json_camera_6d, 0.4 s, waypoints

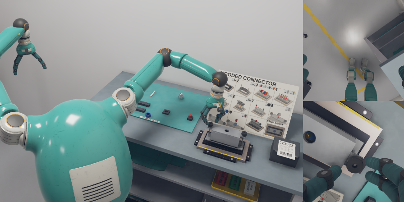R 300 97 1511, -5 84 55, -98 5 -16, 33, tips 0 -26 146, 12 25 147, -12 25 146. L -640 -168 1598, -4 84 55, 89 -22 40, 126, tips 0 75 145, 12 -74 147, -12 -74 147. Base. Camera 1031, 4 -84 -55
{"right": {"position": [0.300, 0.097, 1.511], "rotation": [0.167, 0.547, -0.820, -0.985, 0.054, -0.165], "gripper": 0.033, "thumb": [0.000, -0.026, 0.146], "index": [0.012, 0.025, 0.147], "middle": [-0.012, 0.025, 0.146]}, "left": {"position": [-0.640, -0.168, 1.598], "rotation": [-0.457, -0.502, 0.734, 0.889, -0.224, 0.400], "gripper": 0.126, "thumb": [0.000, 0.075, 0.145], "index": [0.012, -0.074, 0.147], "middle": [-0.012, -0.074, 0.147]}, "base": [0.000, 0.000, 0.000]}

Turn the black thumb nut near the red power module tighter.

{"right": {"position": [0.299, 0.107, 1.518], "rotation": [0.166, 0.546, -0.821, -0.985, 0.054, -0.163], "gripper": 0.034, "thumb": [0.000, -0.026, 0.146], "index": [0.012, 0.025, 0.147], "middle": [-0.012, 0.024, 0.146]}, "left": {"position": [-0.640, -0.168, 1.598], "rotation": [-0.457, -0.502, 0.734, 0.889, -0.224, 0.400], "gripper": 0.126, "thumb": [0.000, 0.075, 0.145], "index": [0.012, -0.074, 0.147], "middle": [-0.012, -0.074, 0.147]}, "base": [0.000, 0.000, 0.000]}
